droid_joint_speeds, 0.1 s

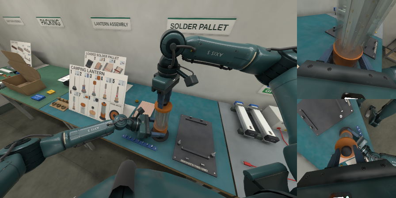R joints 102 39 -84 112 -76 99 -147, 393 -129 1013, -1 0 -100, -66 75 1, 40. L joints 57 23 -87 91 -55 27 -73, 394 -133 832, -10 -94 -32, -99 11 -1, 70. Torso joints 341. Base. Camera 113 -15 1279, 75 -14 -64, -18 -98 0

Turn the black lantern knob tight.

[0.00, 0.00, 0.00, 0.00, 0.00, 0.00, -0.02, 0.77, 0.00, 0.00, 0.00, 0.00, 0.00, 0.00, 0.00, 0.45, 0.000, 0.000, 0.000, 0.00]
